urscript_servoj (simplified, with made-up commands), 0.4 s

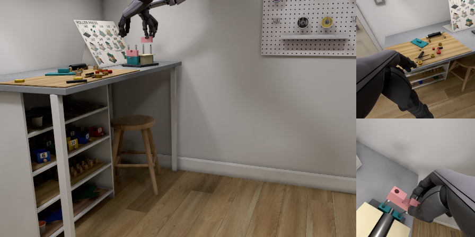R joints -14 34 92 2 -96 121, 269 -580 970, 0 0 -100, -47 -89 0, 11, tips 15 34 124, 22 61 125, 5 60 125, -12 43 55, -28 40 51. L joints -55 14 135 38 -46 -8, 159 199 1003, -11 -40 -91, -98 21 3, 96, tips 15 12 123, 26 -105 124, 5 -106 125, -16 -106 122, -40 -102 103. Torso joints 767. Base. Camera -127 1548 998, 10 -96 -24, -99 -10 -1
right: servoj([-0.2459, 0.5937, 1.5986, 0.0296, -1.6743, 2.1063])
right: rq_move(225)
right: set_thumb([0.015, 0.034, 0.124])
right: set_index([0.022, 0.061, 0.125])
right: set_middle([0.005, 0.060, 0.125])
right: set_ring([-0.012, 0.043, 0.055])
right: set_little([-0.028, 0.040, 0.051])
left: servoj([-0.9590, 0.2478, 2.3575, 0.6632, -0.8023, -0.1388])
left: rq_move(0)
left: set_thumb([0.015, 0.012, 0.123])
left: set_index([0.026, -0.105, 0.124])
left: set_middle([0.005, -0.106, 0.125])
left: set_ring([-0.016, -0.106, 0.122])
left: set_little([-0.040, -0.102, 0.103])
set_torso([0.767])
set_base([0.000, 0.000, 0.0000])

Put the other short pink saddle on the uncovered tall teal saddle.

right: servoj([-0.2519, 0.5651, 1.5740, -0.0283, -1.6262, 2.1116])
right: rq_move(255)
right: set_thumb([0.018, 0.055, 0.116])
right: set_index([0.021, 0.051, 0.122])
right: set_middle([0.005, 0.051, 0.121])
right: set_ring([-0.012, 0.043, 0.056])
right: set_little([-0.027, 0.040, 0.051])
left: servoj([-0.9585, 0.2467, 2.3574, 0.6632, -0.8030, -0.1396])
